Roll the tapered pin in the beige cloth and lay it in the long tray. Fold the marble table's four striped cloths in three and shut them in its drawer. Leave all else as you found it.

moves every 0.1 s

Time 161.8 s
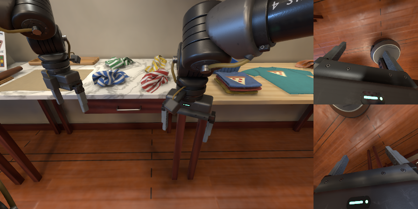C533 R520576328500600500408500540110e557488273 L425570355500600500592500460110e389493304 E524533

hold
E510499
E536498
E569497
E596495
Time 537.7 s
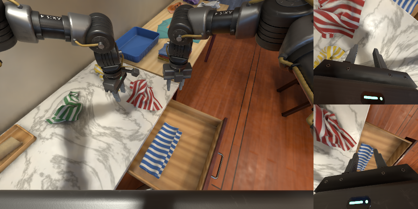C554 R520624363500600500600500510045e568534331 L459626353500600499475499403044e409532327 E500554

R490509501500518500500 L502509511501504500500
R490510500500518500500e490507501 L502508512500504500500
R490510501501518500500e489502500 L502508512500504500500
R490510501500518500500 L502508511500503500500
R489509501500518500500 L502509511500503500500
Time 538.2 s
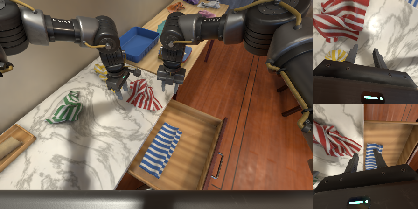C554 R514629363500600499596500473045e562537332 L460631360500600499468499405044e414535329 E500554

R490509500500518500500 L502508511501504500500
R490510501500518500500 L503508512501504500500
R490510501500517500500 L503508512500504500500
R490510501501518500500 L502509511500504500500
R489509501500518500500 L502509511500504500500
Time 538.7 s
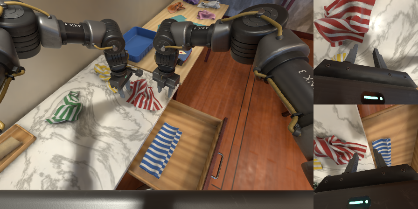C554 R509634364500600500582500443045e557543332 L461635366500600499461500408044e419539330 E500554

R489509500500518500500e487505499 L502508511501503500500
R490509501500518500500e487501499 L502508512501503500500
R490510501500518500500 L502508511500504500500
R490510501500517500500 L502508511500504500500
R491508501500515500500 L502507511500503500500
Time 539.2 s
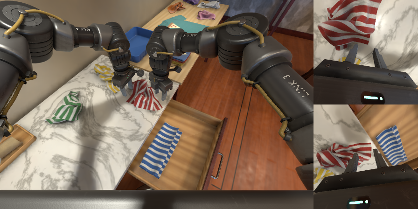C554 R504639364500600499562500422045e550548332 L462640372500600499455500411044e424542332 E500554

R492507501500513500500 L502507509500502500500
R494506500501510500500 L502505506501502500500
R496504500501507500500 L501503504
R498501500500504500500 L500501502
hold
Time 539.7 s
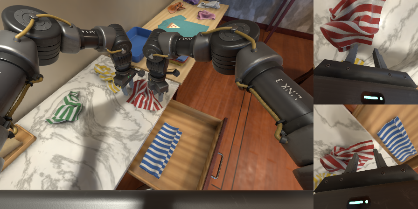C554 R501642365500600500548500412045e547551331 L463642375500600500453500412044e428545332 E500554

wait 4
R501500500
hold
hold
hold
R500505500 L500505500
R501511500500499500500 L500511500
R501518500 L500518500499501500500
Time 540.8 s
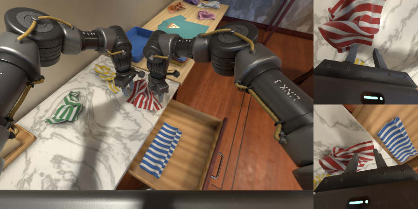C554 R501644365500600500548500412045e547552331 L463644375500600500453500412044e428546332 E500554

R500522501500499500500 L501522501
R499524501501499500500 L501524501
R500523500501498500500 L501523501
R501519500 L500519501
R501513501500499500500 L501514500
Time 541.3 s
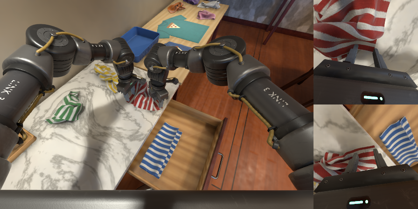C554 R501656365500600500550500414045e544560330 L463656375500600499452499412044e432555332 E500554

R500507501 L501507500
hold
hold
L500500499500500501500
R500500500
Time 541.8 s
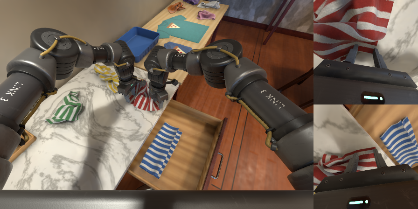C554 R501658365500600500551500414045e543562329 L463658375500600499452499412044e433557332 E500554

L500500500
hold
hold
R500502499 L500502500
R500504499 L500504500
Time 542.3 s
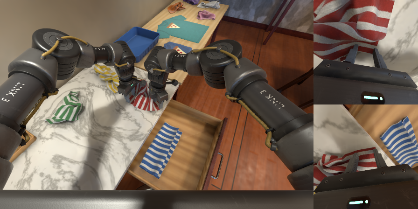C554 R501658365500600500551500414045e543562329 L463658375499600499452499412044e433557332 E500554

R500505500 L500505499
R500504500 L500504500
R500504500 L500504500
hold
L500503500
R500503500
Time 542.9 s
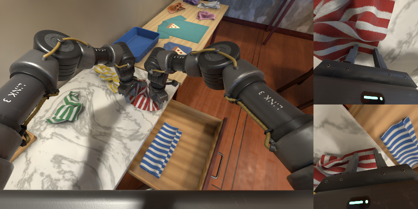C554 R501659366500600500551500414045e543563329 L463659376499600500452500412044e433558332 E500554

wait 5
R500503500500500500497 L500503500500500500497
R500503501
R499503502500500500494 L501503501499500500495
R499503502 L501503502
R499503502500500500497 L501503502500500500496
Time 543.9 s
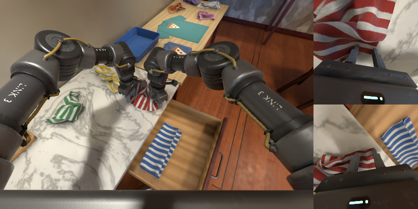C554 R501659366500600500551500414039e542563329 L464659376500600500452499412039e434558332 E500554

R499503502 L501503502
R499503502500500500496 L501503502500500500496
R499503502 L501503502
R499504502500500500496 L501503502499500500497
R499503503 L501503502
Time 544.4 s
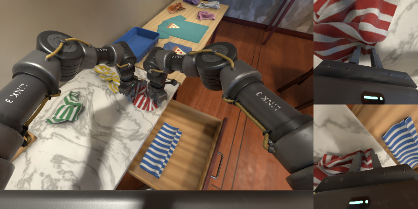C554 R500659367500600501551500414028e540563329 L464659377500600500452500412028e435558332 E500554

R499503502500500500496 L501503502500500500496
R499504503 L501503502
R499503502500500500497 L501503502500500500497
R499503502 L501503503
R499503502499500500496 L501503503500500500496
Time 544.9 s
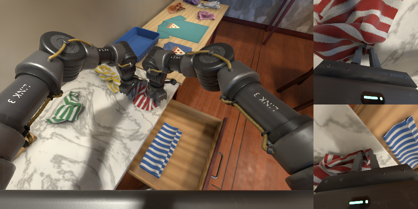C554 R500659368500600501551501414021e539564328 L465659378500600500452500412021e436559332 E500554

R499504502 L501504502
R499503502500500500496 L501503502500500500496
R499503502
R499503503500500500493 L501504503499500500493
R498503504500500500493 L502504504499501500493
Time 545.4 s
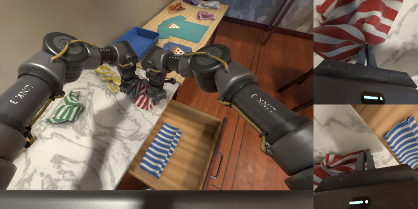C554 R499659369500600500551500414003e537564328 L465659379500600500452500412003e438559332 E500554

R498503504500500500495 L502503504
R498503504 L502503503500500500500
hold
L500503501
R500503500
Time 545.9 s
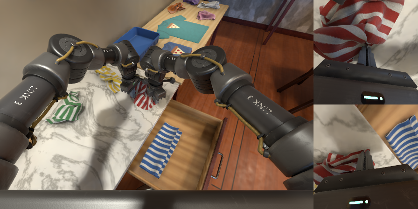C554 R498659370500600501551500414003e534565327 L466659380500600499452499412003e440560332 E500554

hold
hold
hold
R501497500499502500500 L499497500500499500500
R502490499499503500500 L498490500500498500500
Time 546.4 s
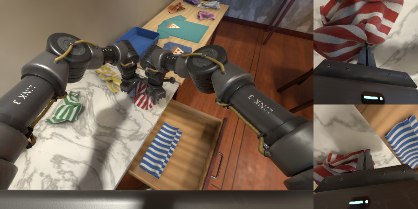C554 R498659370500600500550500414002e535564327 L466658380500600499452499412003e440560332 E500554

R503481499500504500500 L497481500501497500495
R503475498500504500500 L496475498501496500500
R504472498500505500500 L496472497501496500500
R504473498500506500500 L495473497500496500500
R505474499501510500500 L495474498501494499500
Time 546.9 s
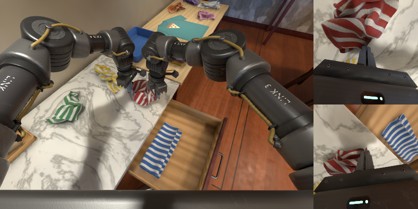C554 R500646369500600501543501410002e542556330 L464646379500600501458501409002e432550333 E500554

R506474500503514500500e518480505 L494473499503493499500
R506473500504516501500e520477505 L494473497505493499500
R506472499505516501500e519475503 L494472496505492499500
R506472499505517501500e514473501 L493473497504492498500
R507473500505517501500e512472500 L493473497504492498500
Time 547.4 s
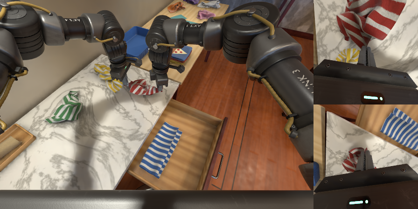C554 R504630369500600510513509401002e551543332 L460630378502600509472509404002e420540331 E500554

R507472501505517501500e510472499 L493473498505492498500
R507473499504516501500e508474498 L493473497505492499500
R507471499505515500500e507472496 L494471496505492499500
R507470498506512500500e506470495 L495469494505493499500
R506467497507506500500e508467493 L497467492506494499500
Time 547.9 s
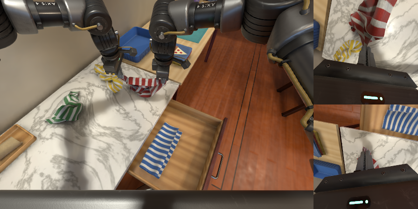C554 R507615368503598519487519403002e556528330 L457615375502598519486519403002e410531327 E500554

R506465497508499500500e510467492 L498465490508495499500
R506463496508496499500 L499463489509496499500
R506462495508496499500 L499462488509496499500e487473487
R506462495509496499500 L499462488508496499500e492466485
R506462496509496499500e509466485 L500462488508496499500e495465484
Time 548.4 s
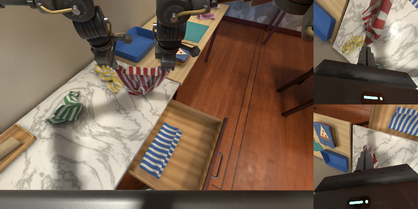C554 R510595366502594535494535406002e563512325 L456595370502594535494535407002e403517321 E500554

R506462495509496499500e507462482 L501462488509496499500e496466484
R506462493509497499500e508466482 L501463488509497500500e499465482
R506462492509497499500e510471483 L502462488509498500500e501466481
R506462492510498500500e510474482 L504462488510498500500e501471482
R507462492510499500500e509474481 L505462488510499500500e502471481
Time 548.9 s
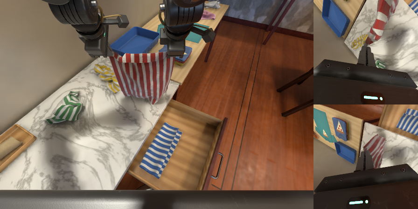C554 R513575363500586551499551414002e568495316 L457575363500586551499551414002e402499311 E500554

R507463491510499500500e506470477 L505463488510499500500e505467477
R506465490510499499500e503468474 L504465489510499500500e506469478
R506468491509499499500e503474476 L504468489509499500500e505476481
R504475493506500500500e504483483 L503475492506499500500e503484486
R503483496504500500500 L502483495504499500500e502489490
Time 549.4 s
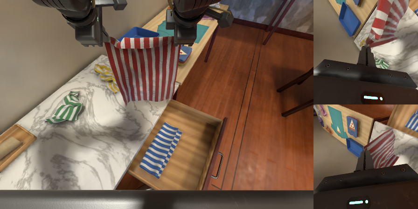C554 R516559359500578563500563422003e570481305 L459559358500577563500563423002e404485302 E500554

R501492499 L501492499502500500500
R500497501501500500500 L501497500501500500500
R500499501501500500500 L500499501
hold
hold
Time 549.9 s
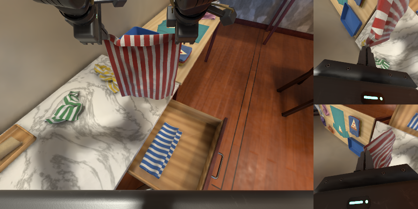C554 R517557358500577564500564423003e571480303 L460558358499577564500564423002e405484300 E500554

hold
hold
hold
hold
hold
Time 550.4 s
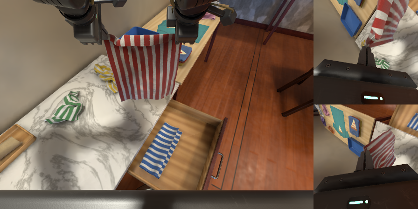C554 R517557358500577564500564423003e571480303 L460558358499577564500564423002e405484300 E500554

hold
hold
hold
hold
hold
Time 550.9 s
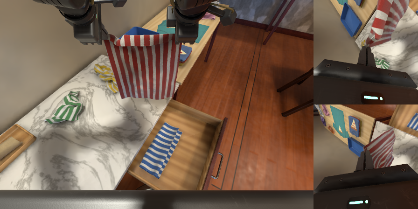C554 R517557358500577564500564423003e571480303 L459558358499577564500564423002e405484300 E500554

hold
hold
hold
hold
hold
